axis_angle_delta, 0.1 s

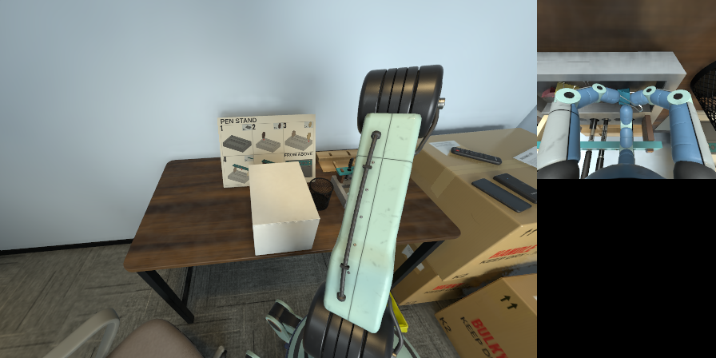R 41 -551 786, 22 -26 -94, 97 19 17, 14, tips 0 -19 133, 11 7 132, -12 7 131. Base. Head -58 42. Camera 32 139 1384, 40 -63 -67, -85 -53 0

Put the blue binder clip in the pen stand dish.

position: 0.0 0.0 -0.3; rotation: -0.86 -0.50 -0.14 0.1; gripper: 0.0; thumb: 0.0 0.5 -0.3; index: -0.5 -0.5 -0.4; middle: 0.4 -0.2 -0.2
base: 0.0 0.0 0.0
